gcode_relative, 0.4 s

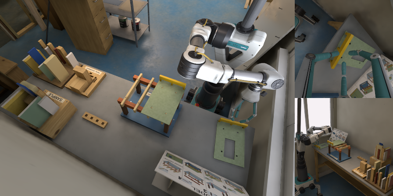R 366 180 84, 40 9 -91, 89 19 41, 34, tips 0 -24 200, 21 11 199, -21 12 199. Base. Camera 918 -46 927, -43 -30 -85, -51 86 -5

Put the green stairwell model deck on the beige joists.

G91 G1 X5.7 Y-0.4 Z-28.7 A0.0 B0.0 C0.0 S34.9
